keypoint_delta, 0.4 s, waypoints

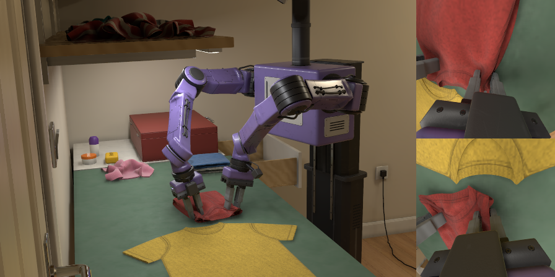R -61 597 1578, 23 97 10, -88 25 -40, 21. L 56 598 1631, -22 97 -10, 88 24 40, 24. Base. Camera 1398, -1 22 97, 100 4 0

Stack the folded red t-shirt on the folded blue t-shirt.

R504500502491503496510498504 L495500497489498495511504505 B500500500
